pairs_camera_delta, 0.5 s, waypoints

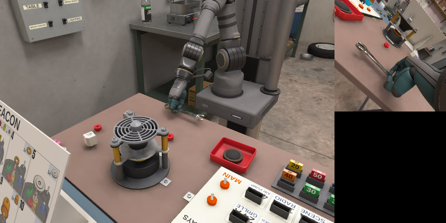R 35 1 874, 1 89 45, -63 36 -69, 0, tips 15 33 86, 15 50 94, 4 28 70. Base. Camera 470, -2 -85 -52

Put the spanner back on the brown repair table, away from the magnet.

position x=-5 y=+4 z=+6 rotation rx=-0.4 ry=-8.4 rz=-5.2 grip=+1 thumb thumb_x=+3 thumb_y=+16 thumb_z=-10 index index_x=+5 index_y=-23 index_z=-18 middle middle_x=+0 middle_y=+1 middle_z=+1 | base forward=+0 left=+0 turn_left=+0.0
